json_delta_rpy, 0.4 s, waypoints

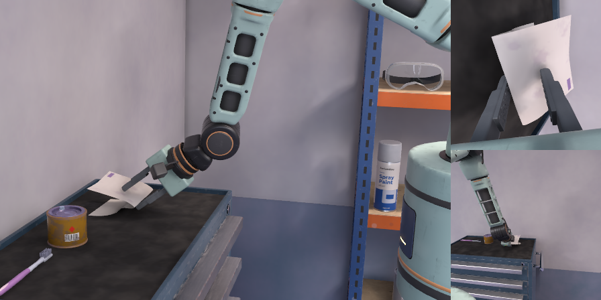R 697 13 24, 79 0 -62, 62 0 79, 35. Camera 271 1157 413, 19 -95 -23, -98 -21 2

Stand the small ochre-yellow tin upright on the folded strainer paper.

{"arm": {"position": {"x": 0.4, "y": 0.5, "z": 4.1}}}
